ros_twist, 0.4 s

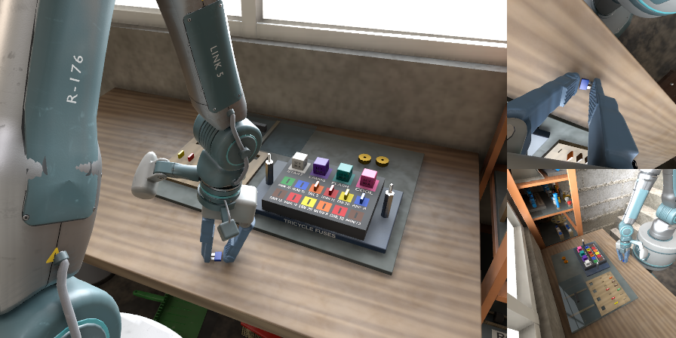R 359 44 15, -7 17 -98, -41 89 19, 21. Base. Camera -29 -254 559, 71 37 -60, 44 -90 -4

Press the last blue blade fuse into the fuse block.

twist: {linear: {x: 0.001, y: -0.003, z: -0.005}, angular: {x: 0.02, y: 0.02, z: 0.00}}
gripper: {position: 0.021}
cmd_vel: {linear: {x: 0.000, y: 0.000}, angular: {z: 0.000}}
